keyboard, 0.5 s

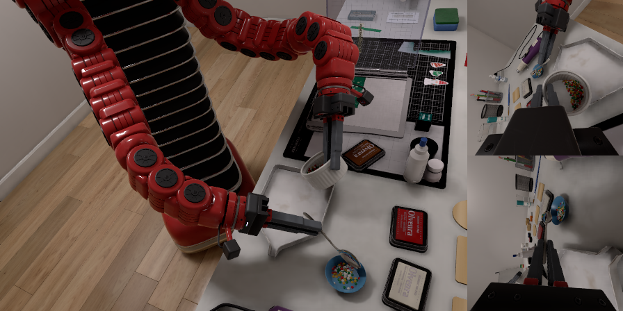R 41 580 329, 92 38 -11, -38 93 4, 7. L 97 536 443, -18 55 -82, -55 63 55, 9. Camera 646, -14 72 68, 98 19 0

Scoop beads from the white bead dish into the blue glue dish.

R> a23 r18 w32 k9 q4 j7 x6 L> a9 r9 w8 k7 l9 x9
